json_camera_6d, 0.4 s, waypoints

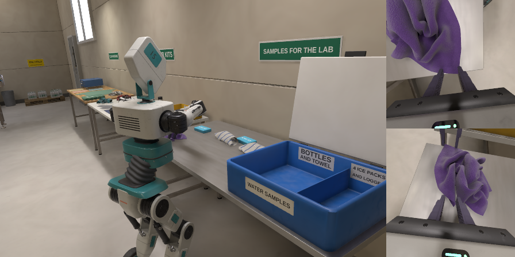R -164 70 2137, -25 67 70, 85 -20 49, 36. L -325 26 2328, 7 96 28, -85 20 -49, 46. Base. Camera 687, -7 -96 -28
{"right": {"position": [-0.164, 0.070, 2.137], "rotation": [-0.475, -0.712, 0.518, 0.845, -0.205, 0.493], "gripper": 0.036}, "left": {"position": [-0.325, 0.026, 2.328], "rotation": [0.524, 0.207, -0.826, -0.849, 0.203, -0.488], "gripper": 0.046}, "base": [0.000, 0.000, 0.000]}

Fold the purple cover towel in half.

{"right": {"position": [-0.168, 0.081, 2.148], "rotation": [-0.475, -0.713, 0.516, 0.846, -0.207, 0.492], "gripper": 0.036}, "left": {"position": [-0.323, 0.042, 2.334], "rotation": [0.526, 0.208, -0.825, -0.848, 0.204, -0.489], "gripper": 0.046}, "base": [0.000, 0.000, 0.000]}
